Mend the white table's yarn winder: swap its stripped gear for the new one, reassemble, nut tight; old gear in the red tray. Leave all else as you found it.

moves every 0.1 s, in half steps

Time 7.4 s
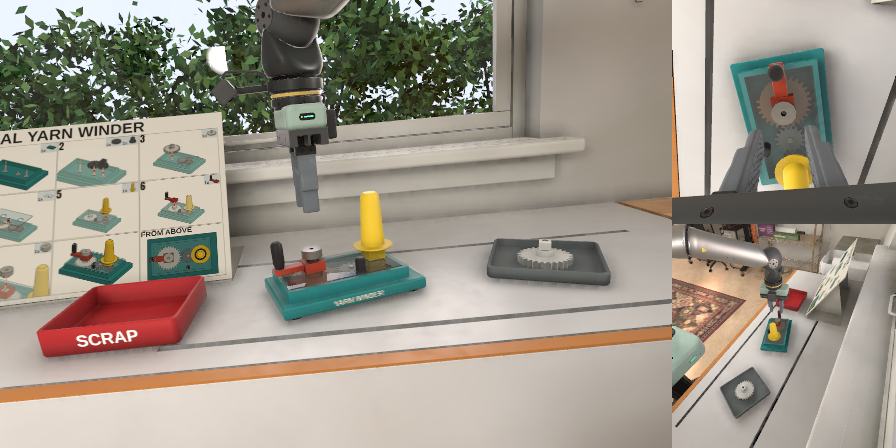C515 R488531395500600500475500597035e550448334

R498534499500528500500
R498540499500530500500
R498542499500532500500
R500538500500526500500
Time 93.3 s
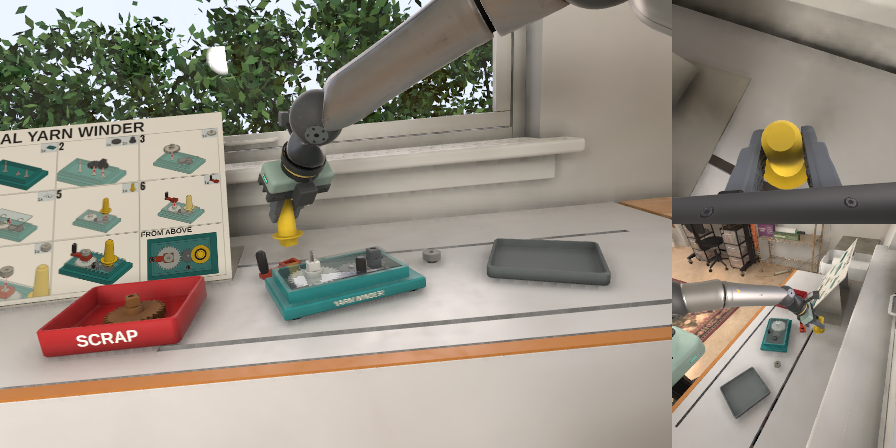C515 R472544444464572560586500551029e567468367

R549478450500508500500
R562476434500510500500
R566474425498512499500
R569476425498514499500
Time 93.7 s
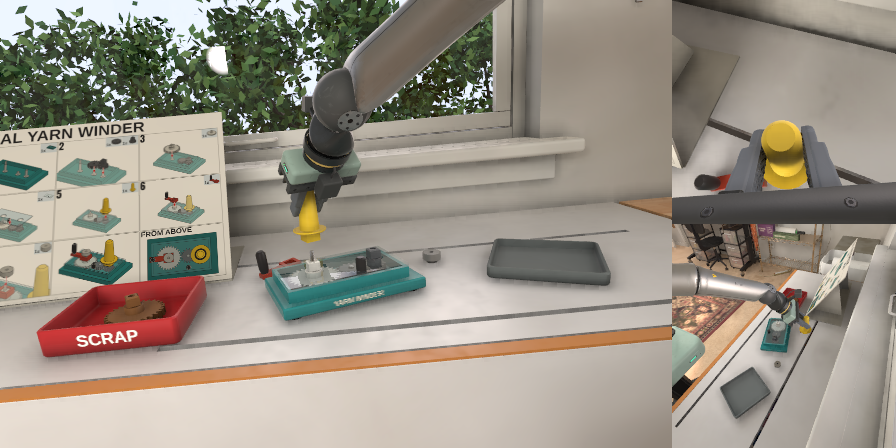C515 R485538430468571562589501545029e573453356

R571478426498514499500e535438435
R569478425498514499500e533444434
R568482426498514499500e529448430
R564488428500512497500e523456431
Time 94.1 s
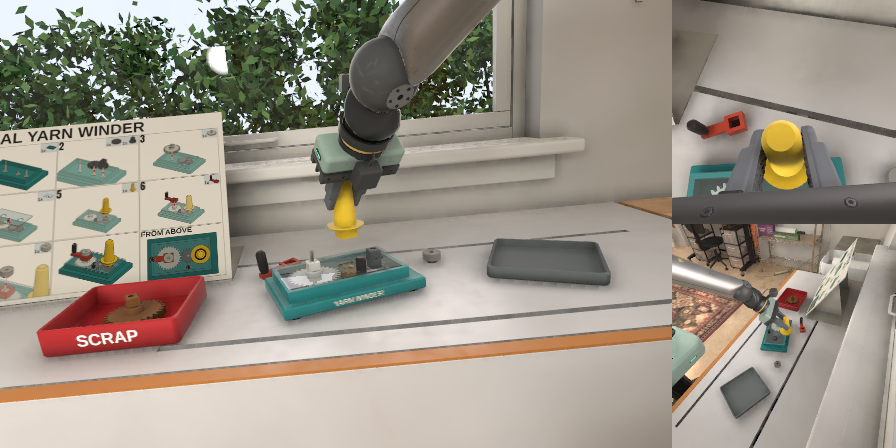C515 R500533414475572565593501536029e581439341

R549502447500510497500
R531512468500506500500
R514510486
R505502494500502500500
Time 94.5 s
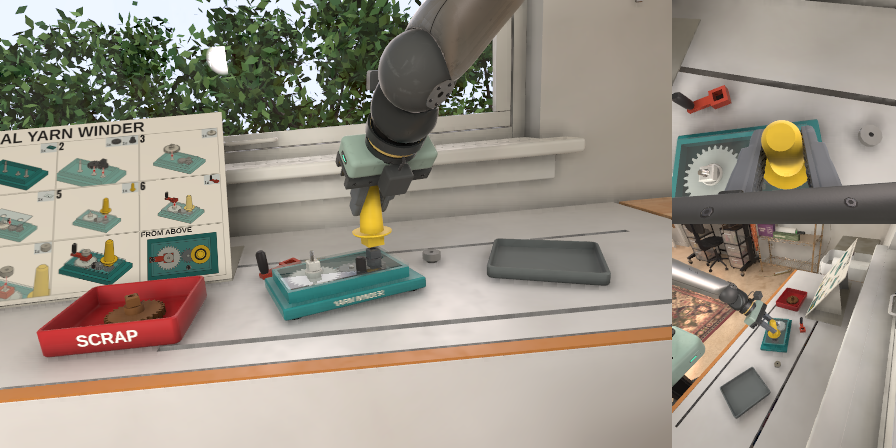C515 R508535405478572566595500531029e583435333

hold
hold
hold
R497502500
R497506500498500499500
